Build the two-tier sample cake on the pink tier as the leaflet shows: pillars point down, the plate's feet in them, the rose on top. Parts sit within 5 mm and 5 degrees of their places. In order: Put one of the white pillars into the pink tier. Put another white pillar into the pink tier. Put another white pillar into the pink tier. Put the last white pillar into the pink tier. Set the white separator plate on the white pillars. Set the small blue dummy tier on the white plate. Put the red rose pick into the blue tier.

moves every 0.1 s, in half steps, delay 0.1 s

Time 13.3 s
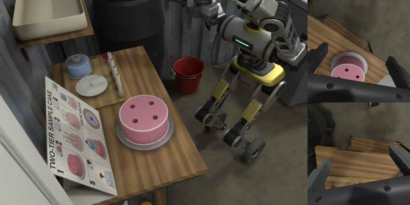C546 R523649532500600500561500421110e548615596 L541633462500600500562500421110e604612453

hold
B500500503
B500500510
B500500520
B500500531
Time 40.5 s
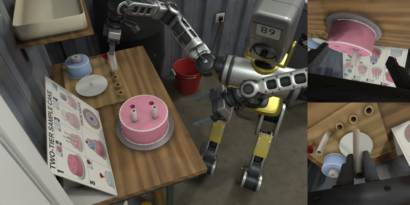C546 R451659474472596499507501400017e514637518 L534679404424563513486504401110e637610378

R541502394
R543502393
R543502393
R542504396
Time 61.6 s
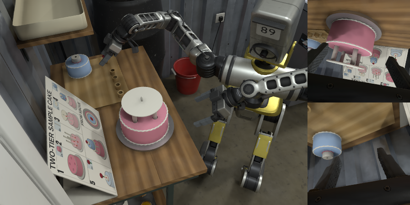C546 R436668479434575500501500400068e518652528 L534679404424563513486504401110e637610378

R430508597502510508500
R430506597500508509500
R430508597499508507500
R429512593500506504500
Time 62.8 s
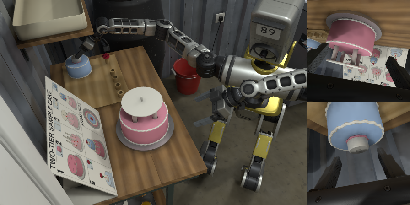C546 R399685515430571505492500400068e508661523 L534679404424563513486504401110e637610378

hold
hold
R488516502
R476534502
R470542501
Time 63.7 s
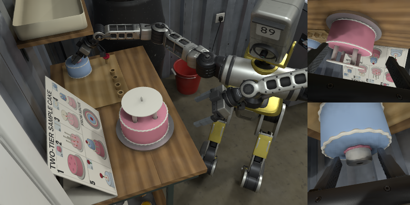C546 R393693515429571506492500400068e503663519 L534679404424563513486504401110e637610378

hold
R500500500500500500460
R500500500500500500460
R500500500500500500460
R500500500500500500490
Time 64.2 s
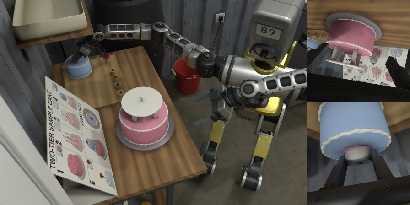C546 R393693515429571506492500400045e503663519 L534679404424563513486504401110e637610378

R500498500500500500490
R503482498500500500490
R510464490
R532450471e520490516
R552446450501496502500
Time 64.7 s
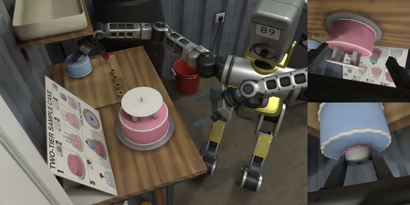C546 R394690514430571506492500400045e503662520 L534679404424563513486504401110e637610378

R566444438500488500500
R571444430500482500500
R572444425500476500500
R573446422500472500500e528492517
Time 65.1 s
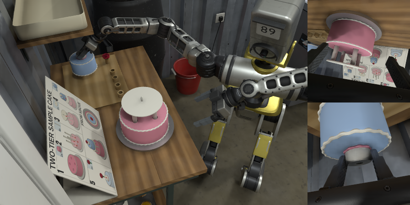C546 R406678502429571501499500400045e511658525 L534679404424563513486504401110e637610379

R575448421500470500500e524498514
R574450419498470501500e518500511
R576452418498470501500e513496507
R575454417500470500500e506496503
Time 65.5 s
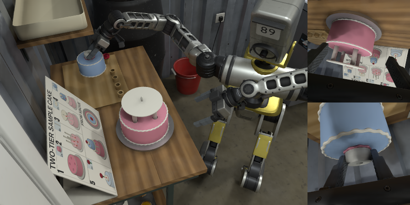C546 R422667485430571486520500402045e516657528 L534679404424563513486504401110e637610378

R576456416500474500500
R576456416499478498500
R577460417499484498500
R575462417498490501500
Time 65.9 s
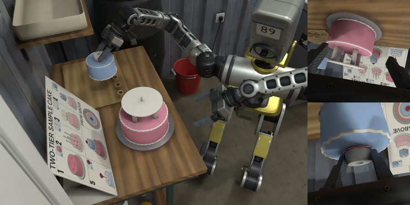C546 R438658468434571474537500407045e517655528 L534679404424563513486504401110e637610379

R574466415
R575468414
R575472414
R575474414
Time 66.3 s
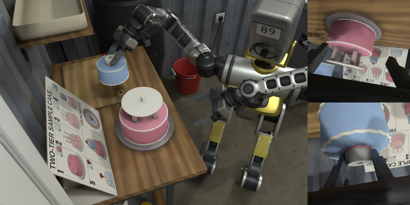C546 R454651450435570471541500409045e513648524 L534679404424563513486504401110e637610379

R573478413
R573480413
R572482411
R571486414
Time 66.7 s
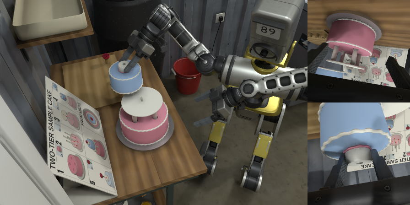C546 R470646432435570471541500409045e508636513 L534679404424563513486504401110e637610379

R557496431
R540502452
R520502475
R508500489
